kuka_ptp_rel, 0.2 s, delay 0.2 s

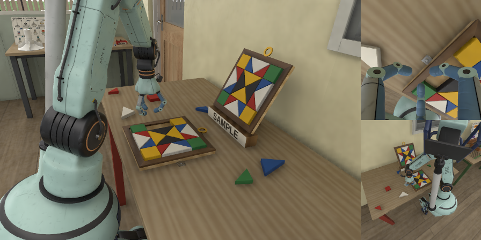R joints -50 6 124 -13 43 138, 230 277 874, 0 -1 -100, 18 -98 1, 38, tips 0 -27 133, 23 14 133, -23 14 132. Torso joints 155. Base. Camera -18 -606 1323, 36 81 -47, 92 -39 2

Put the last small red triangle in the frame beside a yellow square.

PTP_REL {A1 -4.94, A2 5.92, A3 -8.16, A4 -0.05, A5 3.25, A6 -0.69}
GRIP(38.7)
